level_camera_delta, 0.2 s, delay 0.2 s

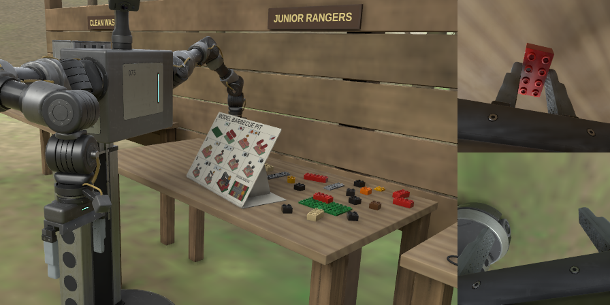R -279 412 810, 0 100 0, -43 0 -90, 110. L 44 468 2208, 1 100 0, 99 -1 -16, 31. Base. Camera 541, 1 23 97, 100 -3 0

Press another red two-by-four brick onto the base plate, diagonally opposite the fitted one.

R500500500 L501496499500500500470 B500500500
